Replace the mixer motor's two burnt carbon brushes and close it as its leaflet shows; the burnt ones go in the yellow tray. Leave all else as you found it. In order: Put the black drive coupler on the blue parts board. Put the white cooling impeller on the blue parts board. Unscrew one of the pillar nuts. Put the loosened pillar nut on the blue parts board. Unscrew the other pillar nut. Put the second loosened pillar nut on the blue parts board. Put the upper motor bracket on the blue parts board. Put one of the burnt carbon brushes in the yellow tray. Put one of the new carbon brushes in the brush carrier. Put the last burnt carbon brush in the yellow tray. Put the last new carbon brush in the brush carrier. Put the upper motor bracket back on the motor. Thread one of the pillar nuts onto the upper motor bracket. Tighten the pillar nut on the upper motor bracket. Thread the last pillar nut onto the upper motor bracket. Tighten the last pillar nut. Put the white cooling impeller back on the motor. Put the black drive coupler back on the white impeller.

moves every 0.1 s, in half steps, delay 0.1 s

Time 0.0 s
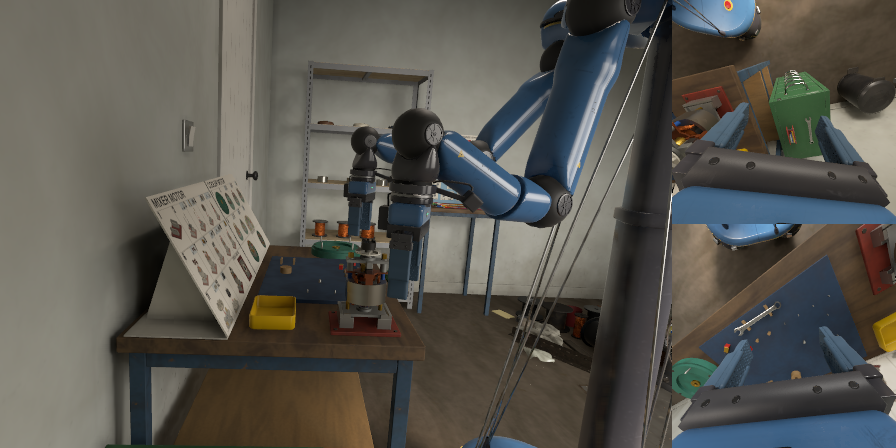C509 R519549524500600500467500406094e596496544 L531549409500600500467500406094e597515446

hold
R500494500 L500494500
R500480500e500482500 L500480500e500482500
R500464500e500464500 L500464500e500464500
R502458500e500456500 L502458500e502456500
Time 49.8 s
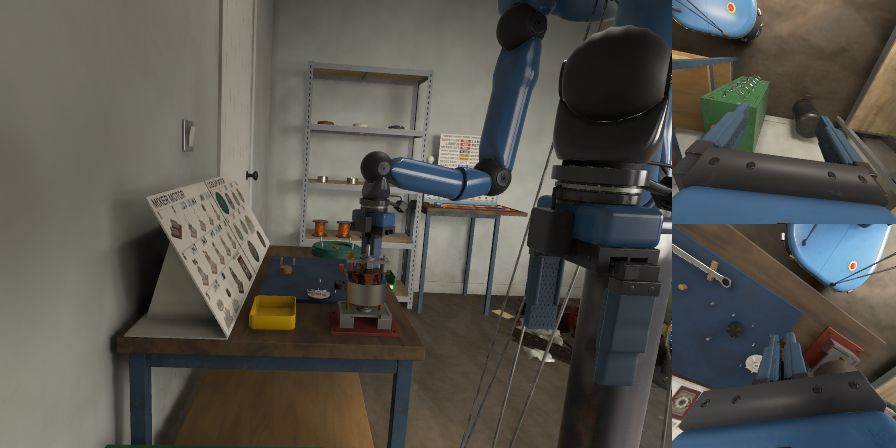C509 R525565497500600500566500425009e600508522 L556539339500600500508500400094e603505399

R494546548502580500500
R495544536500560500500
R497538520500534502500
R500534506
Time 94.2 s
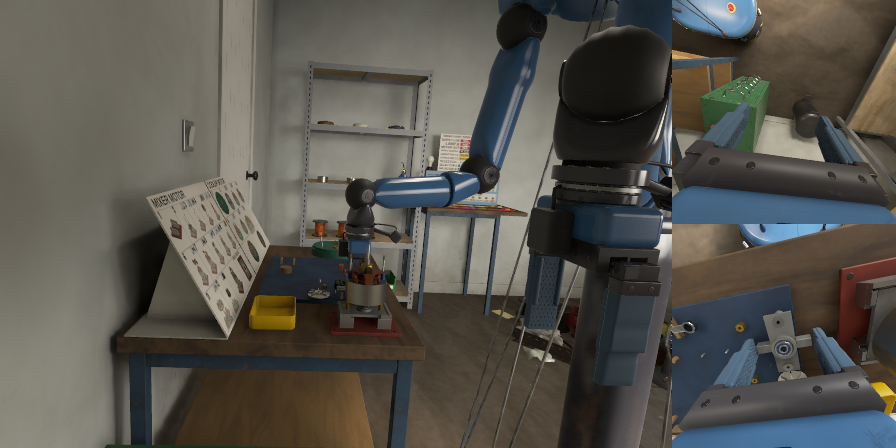C509 R517580494500600500506500400085e591506519 L556539339500600500508500400094e603505399

hold
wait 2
R500488500
R500472500
R500452500
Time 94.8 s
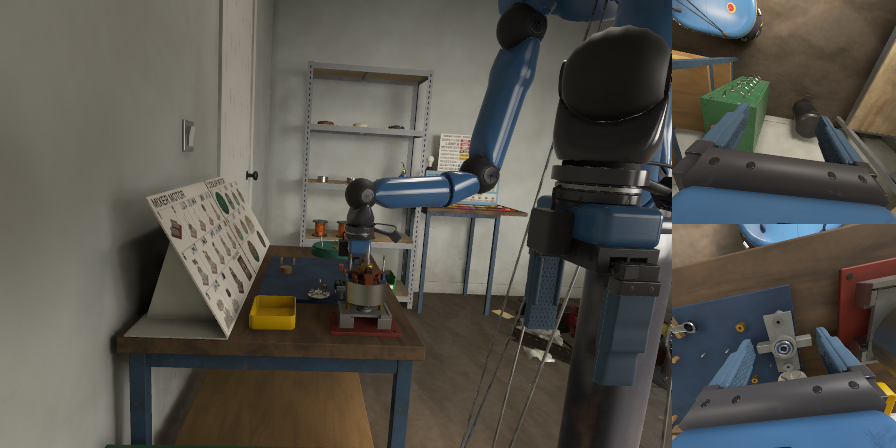C509 R517579494500600500506500400086e591506519 L556539339500600500508500400094e603505399

R502434498500496500460
R502422486500476500460
R503420472500452500460
R503430456500428500500
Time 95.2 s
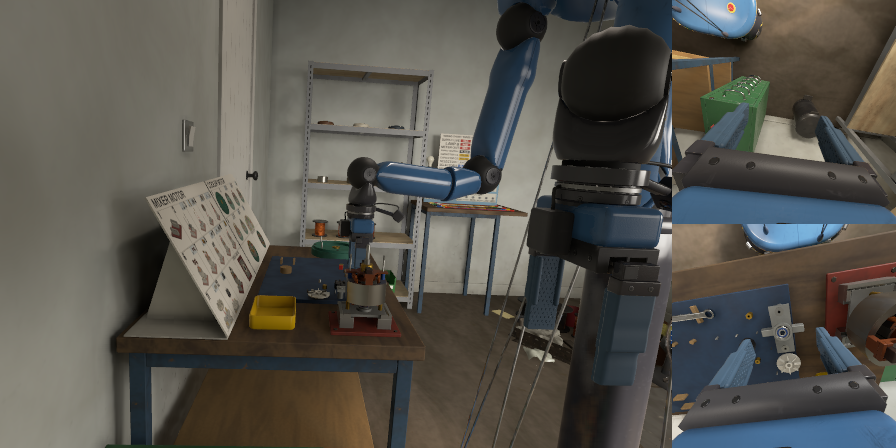C509 R517565493500600500514500401086e593506519 L556539339500600500508500400094e603505399

R506444444500410498460
R506458440500402498467
R504470440500400500500
R504484442500400500500
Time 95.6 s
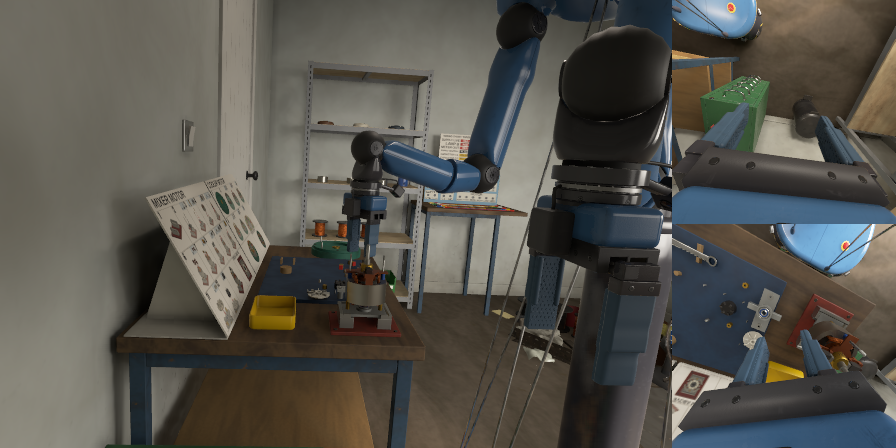C509 R518553482500600500570500429046e590505516 L556539339500600500508500400094e603505399

R506494444500404500500
R506504454500420500500
R503510464498440500500
R503516482498466500500
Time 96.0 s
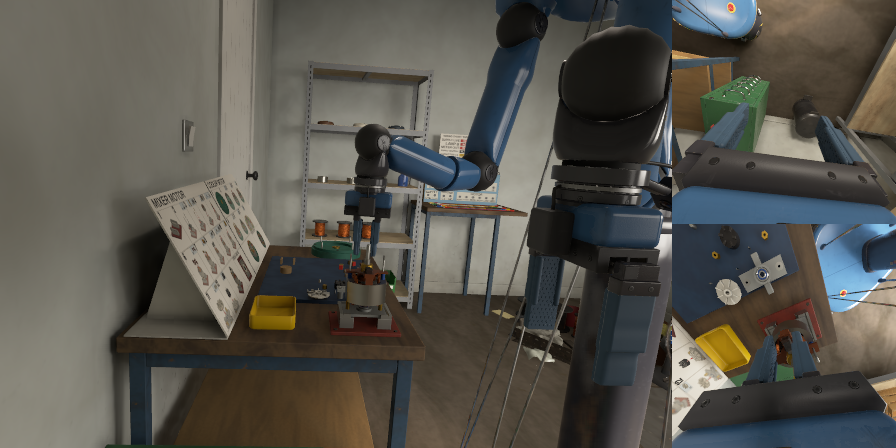C509 R519551470500600500600500491024e587504511 L556539339500600500508500400094e603505399

R502520494
R502516500
R500508502
hold
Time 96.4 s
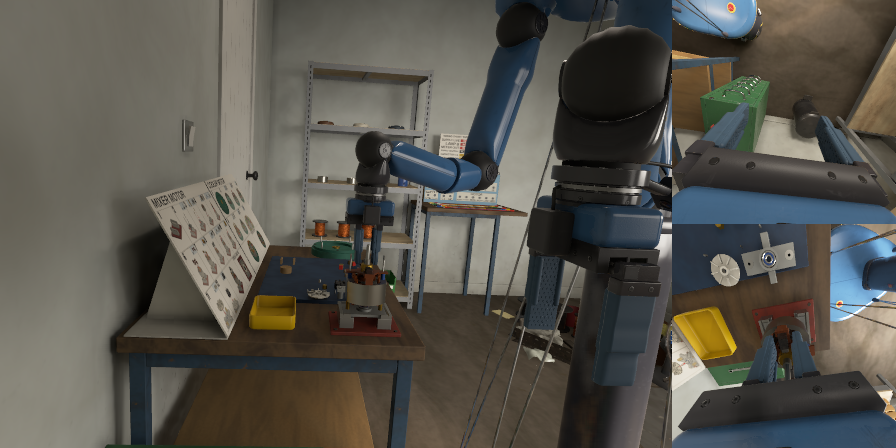C509 R520555467500600500600500507024e587504511 L556539339500600500508500400094e603505399

hold
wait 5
R500500500500500500476
hold
hold
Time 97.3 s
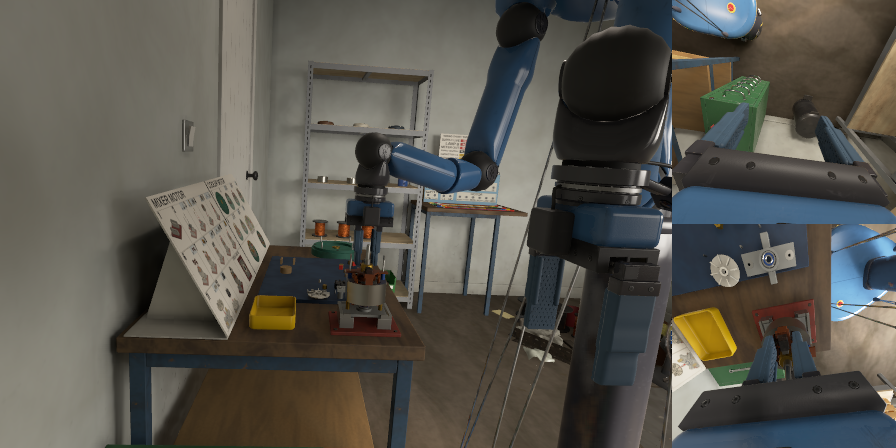C509 R520555468500600500600500506024e587504511 L556539339500600500508500400094e603505399

hold
hold
hold
R500496500
R500490500
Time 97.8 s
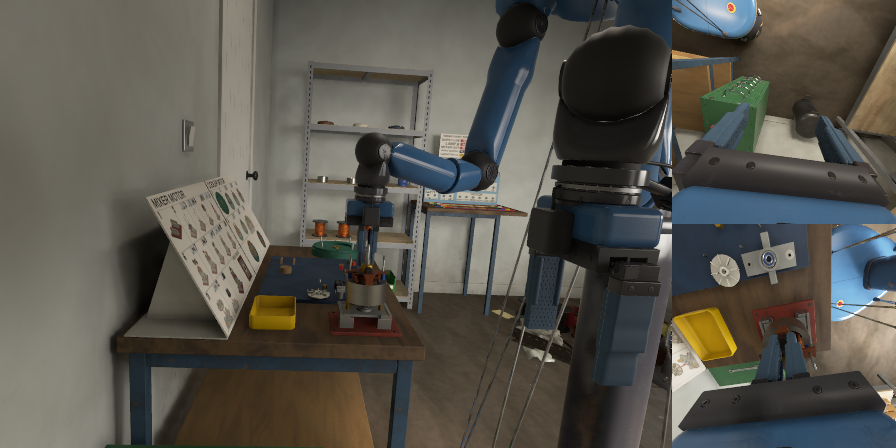C509 R520555468500600500600500506011e587504511 L556539339500600500508500400094e603505399

R500482500
R500474500
R490476500
R472488501500500504500
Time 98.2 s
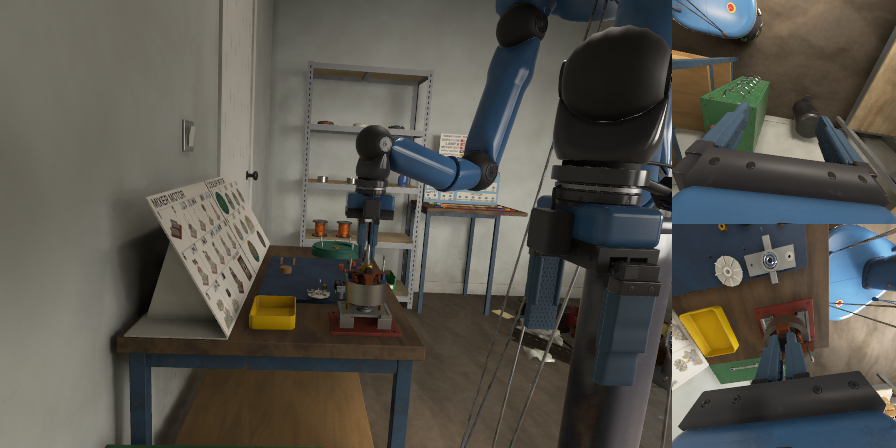C509 R519551468500600500600500506011e586504511 L556539339500600500508500400094e603505399

R446504502498500508500
R416520501494500512500
R396534503493500516500
R390548504493500520500
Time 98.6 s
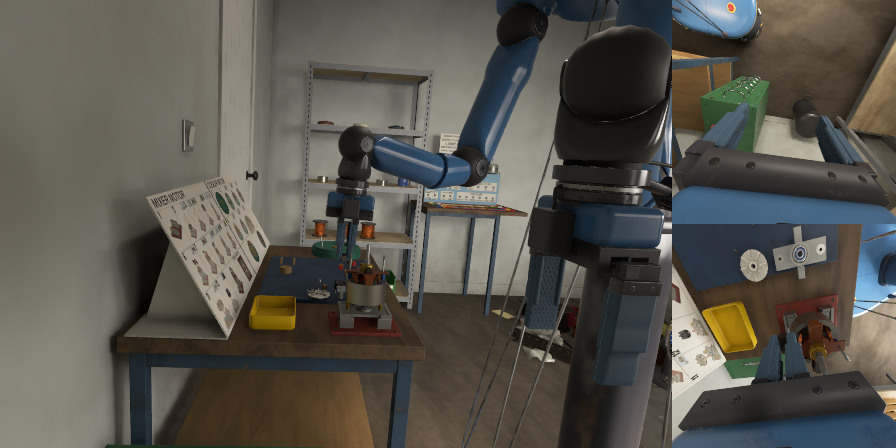C509 R505553468493600497600507506011e580502509 L556539339500600500508500400094e603505399

R388558502491500520500
R392564502491500518500
R408562503493500516500
R434556502496500514500
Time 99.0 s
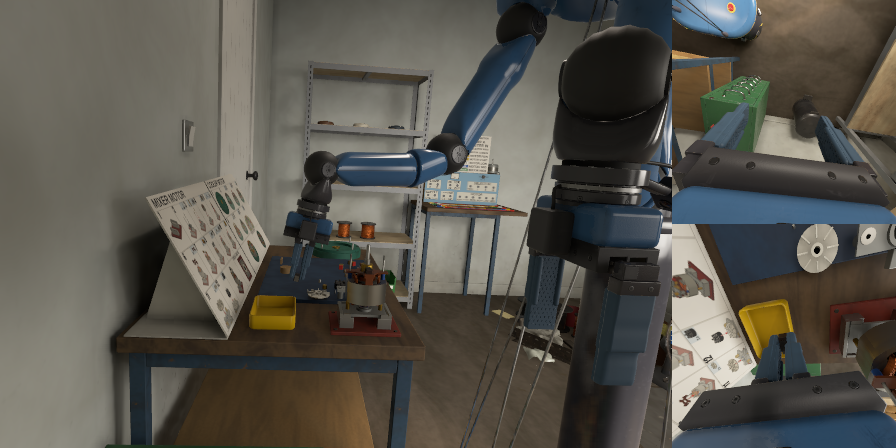C509 R481566468482598491598519505011e566495506 L556539339500600500508500400094e603505399

R462540501
R486522502
R498508500
R502502500500502502500
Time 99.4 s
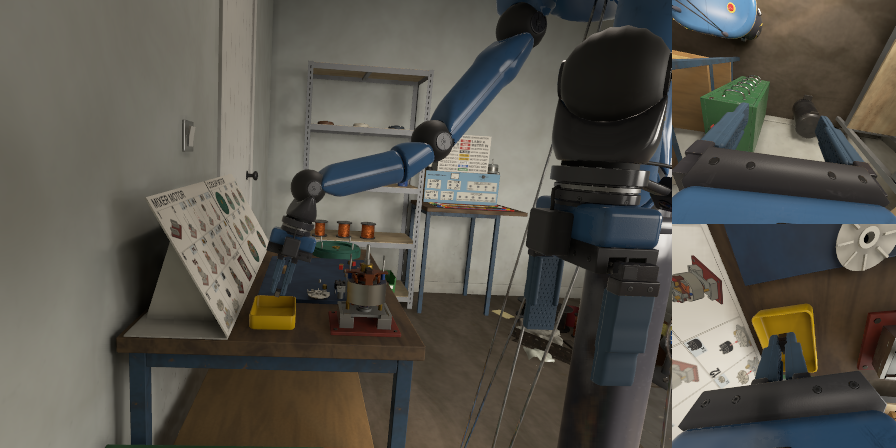C509 R474574468477597490597524505011e557488503 L556539339500600500508500400094e603505399

hold
hold
hold
hold
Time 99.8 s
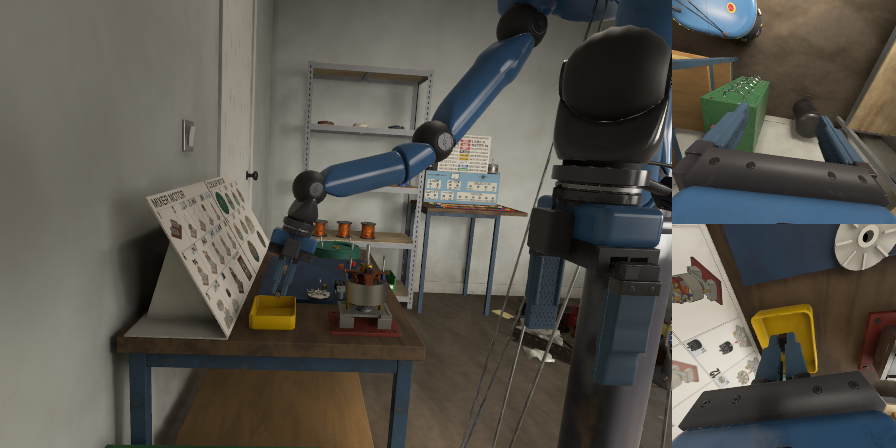C509 R474574468476597490597524504011e557489503 L556539339500600500508500400094e603505399

R500504500 L500504500
R500518500e500518500 L500518500e500518500
R500532500e502538502 L502532500e500536500
R500538500e504546502 L500538500e500544500
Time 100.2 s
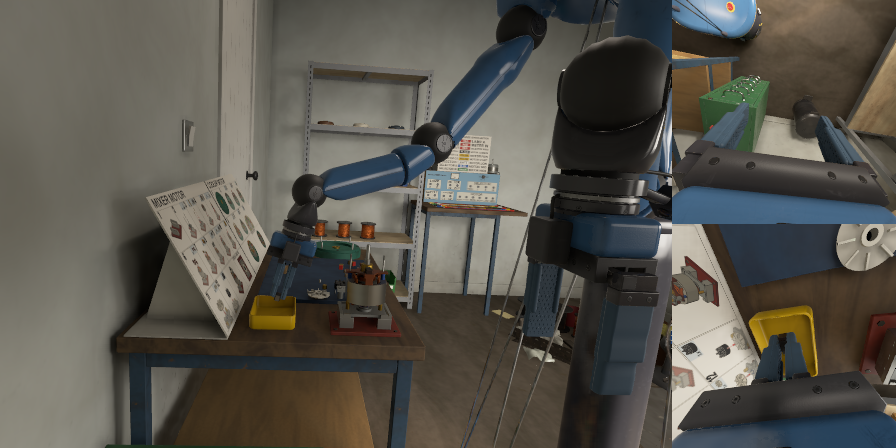C509 R474577468476597490597524504011e556489503 L556542339500600500508500400094e603506399

R500532500e502536502 L500532500e500534500
R500520500e500522500 L500520500e500520500
hold
hold
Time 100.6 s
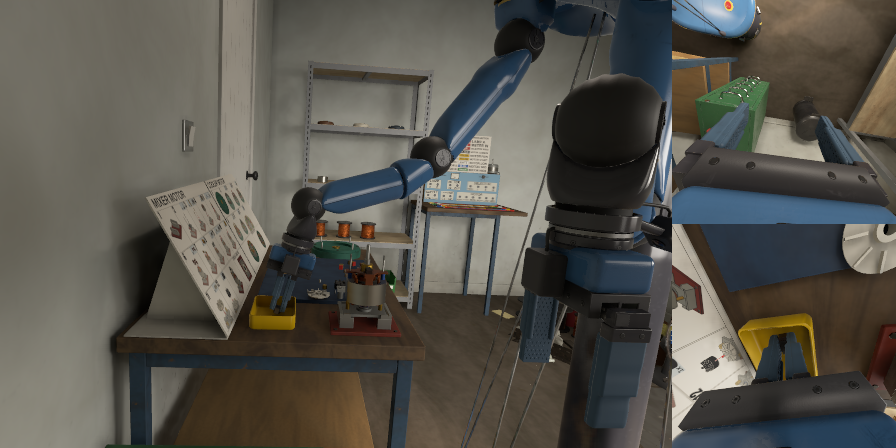C509 R474583468476597490597524504011e557497503 L556548339500600500508500400094e603514399

hold
hold
R500500500500500500511
hold
hold
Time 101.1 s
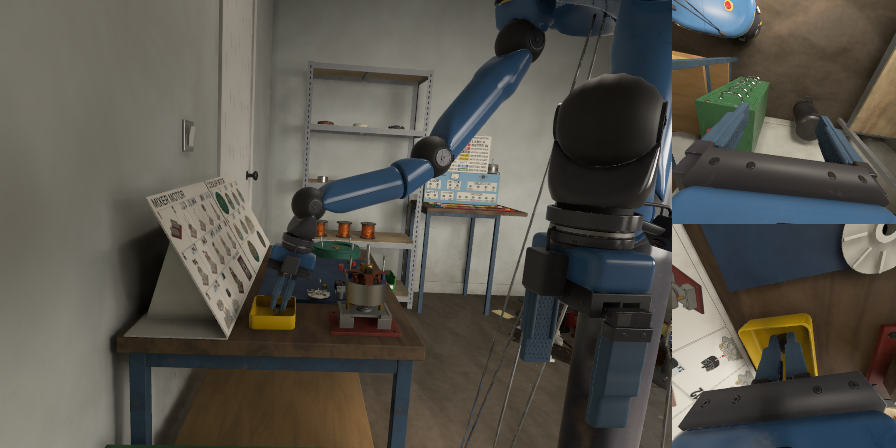C509 R474583468476597490597524504011e557497503 L556548339500600500508500400094e603514399

hold
hold
hold
R502498500 L500498500
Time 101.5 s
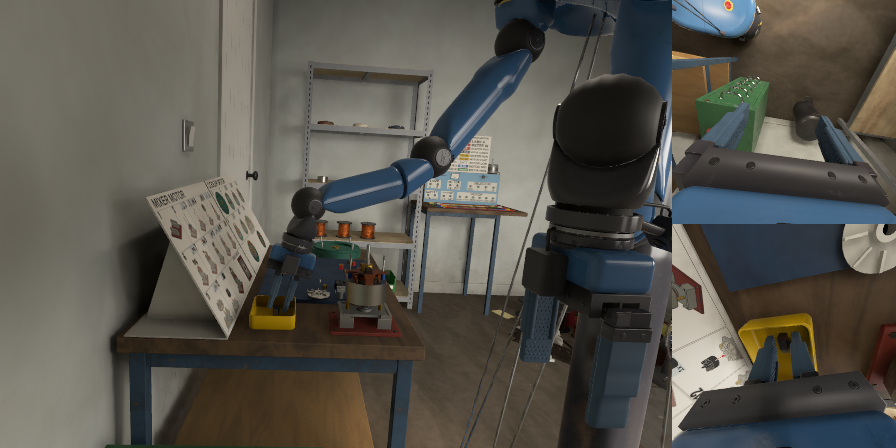C509 R474583468476597490597524504022e557497503 L556548339500600500508500400094e603514399

R502488500e500488500 L500486500e500488500
R500472500e498470500 L500470500e500470500
R498460500e498458500 L500462500e500460500
R502462502e498460500 L502464502e500462502
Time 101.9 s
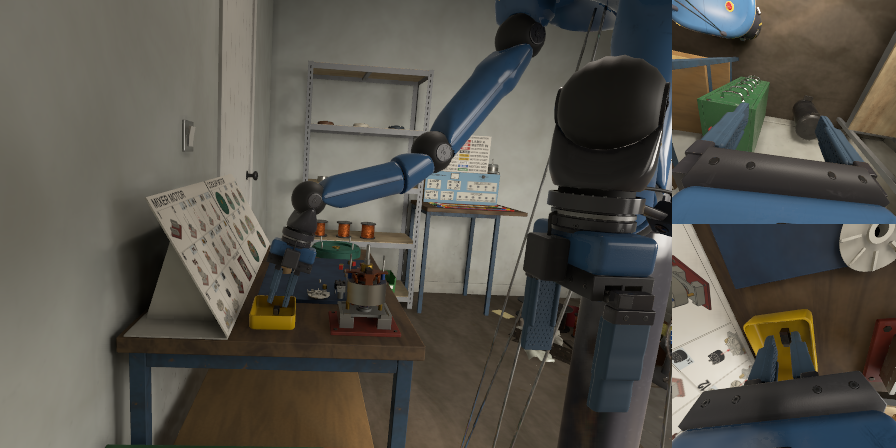C509 R474579468476597490597524504022e557494503 L556543339500600500508500400094e603511399

R502474502e500472500 L502474502e500472502
hold
hold
hold
